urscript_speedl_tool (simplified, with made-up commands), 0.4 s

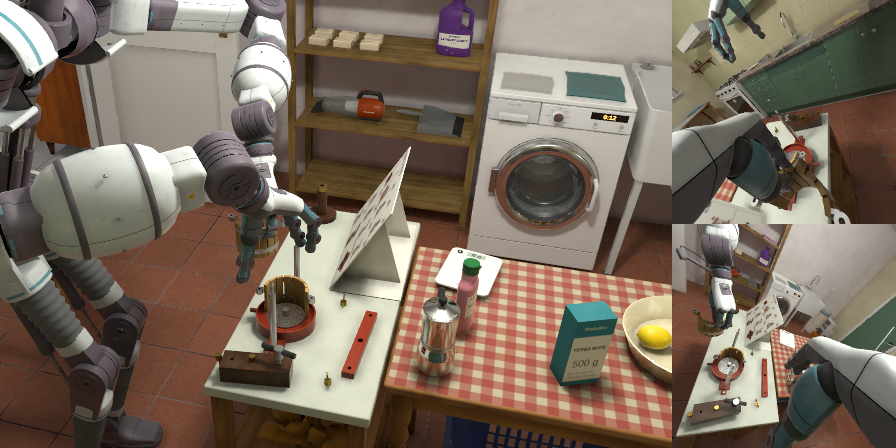R -89 689 973, -2 100 0, 68 1 74, 119, tips 21 -14 152, 30 130 154, 6 130 154. L -152 869 1330, 0 100 -2, -34 2 94, 1, tips 21 -45 153, 29 -66 155, 6 -67 154. Base. Camera 1061, 1 54 84, 100 -2 0

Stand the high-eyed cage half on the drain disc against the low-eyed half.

right: speedl(in_tool([0.000, 0.000, 0.000, 0.00, 0.00, 0.00]), a=5)
right: rq_move(0)
right: set_thumb([0.000, 0.000, 0.000])
right: set_index([0.000, 0.000, 0.000])
right: set_middle([0.000, 0.000, 0.000])
left: speedl(in_tool([-0.017, -0.262, -0.059, -0.01, 0.00, -0.02]), a=5)
left: rq_move(255)
left: set_thumb([0.000, 0.000, 0.000])
left: set_index([0.000, 0.000, 0.000])
left: set_middle([0.000, 0.000, 0.000])
set_base([0.000, 0.000, 0.000])
